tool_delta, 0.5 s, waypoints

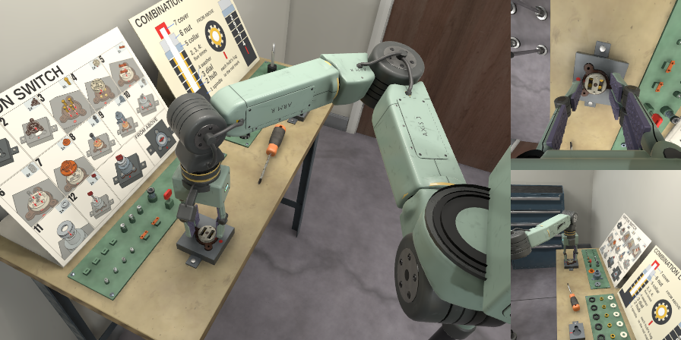R -73 584 432, 0 100 0, -97 0 24, 42. Base. Camera 1457, 2 71 71, 100 -4 0

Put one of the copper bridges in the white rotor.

R493569454500500513470 B500500500
